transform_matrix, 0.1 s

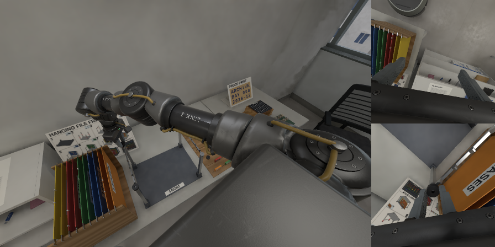R 647 -54 278, 0 0 -100, -73 69 0, 26. L 409 442 536, 0 0 -100, 0 100 0, 110. Base. Head -38 47. Camera 113 -49 874, 54 -42 -73, -62 -79 0
right matrix: -0.688 -0.725 0.002 0.647 -0.725 0.688 0.002 -0.054 -0.003 0.000 -1.000 0.278; gripper: 0.026
left matrix: -1.000 -0.001 0.000 0.409 -0.001 1.000 0.000 0.442 0.000 0.000 -1.000 0.536; gripper: 0.110
base: 0.000 0.000 0.000
head: -0.664 0.820

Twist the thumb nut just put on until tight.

right matrix: -0.954 -0.301 0.002 0.647 -0.301 0.954 0.001 -0.054 -0.002 0.000 -1.000 0.277; gripper: 0.014
left matrix: -1.000 -0.001 0.000 0.409 -0.001 1.000 0.000 0.442 0.000 0.000 -1.000 0.535
